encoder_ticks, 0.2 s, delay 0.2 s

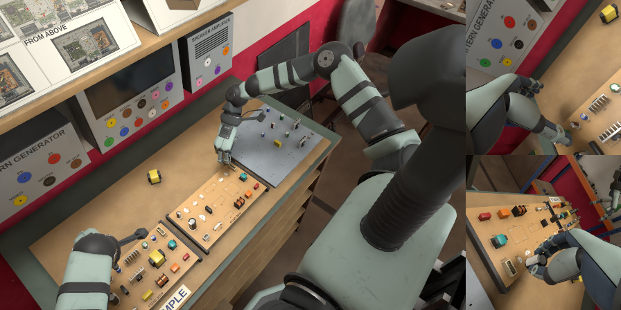R joints 116 23 25 80 -3 -54 -110, 511 -146 99, -1 1 -100, -30 95 1, 14, tips 13 26 104, 20 53 105, 4 52 104, -8 35 47. L joints 137 57 35 116 45 14 -39, 508 301 156, 0 0 -100, -100 0 0, 81, tips 13 10 103, 18 -89 104, 3 -89 105, -11 -90 102. Torso joints 708. Base. Camera 93 338 904, 40 -49 -78, -75 -66 3
3363,2314,2335,2963,2018,1436,791,14,13,26,104,20,53,105,4,52,104,-8,35,47,3604,2695,2447,3371,2556,2207,1603,81,13,10,103,18,-89,104,3,-89,105,-11,-90,102,708,0,0,2048

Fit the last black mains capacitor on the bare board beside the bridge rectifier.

3333,2124,2374,2919,1970,1350,738,0,15,42,98,18,44,102,5,45,101,-8,35,47,3604,2696,2447,3372,2556,2207,1603,81,13,10,103,18,-89,104,3,-89,105,-11,-90,102,708,0,0,2048
